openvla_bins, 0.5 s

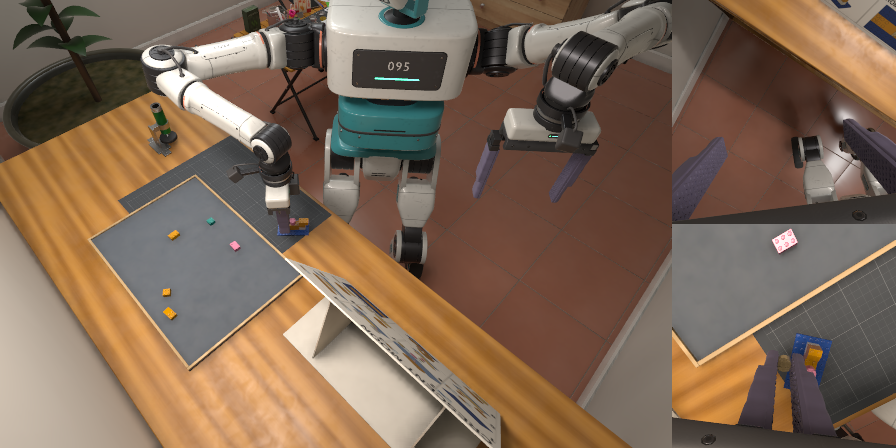R -125 2 1006, 0 61 79, -9 -79 61, 14. L 328 -59 754, 0 60 80, -100 -6 4, 128. Base. Camera 1665, 0 -60 -80

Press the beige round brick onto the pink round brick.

138 114 149 129 135 137 1 128 128 128 128 128 128 255 128 128 128
